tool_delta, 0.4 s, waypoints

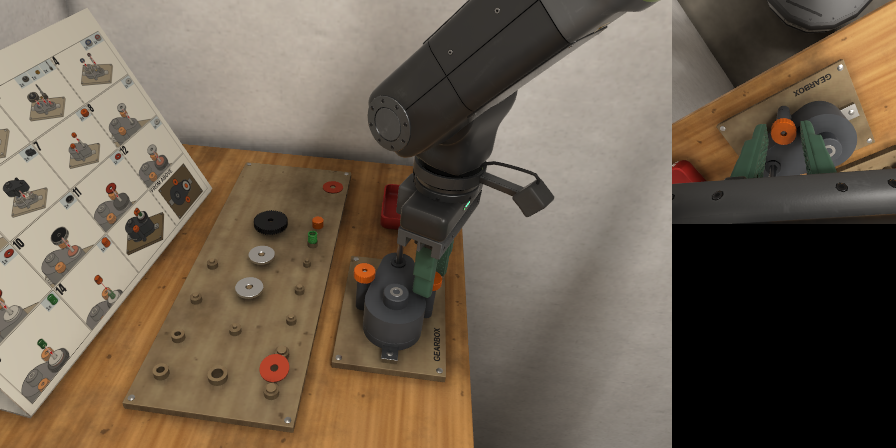R 118 435 473, 0 100 0, -52 0 -85, 32. Camera 498, 2 61 79, 100 -2 0

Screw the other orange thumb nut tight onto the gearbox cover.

R500500501500500486507
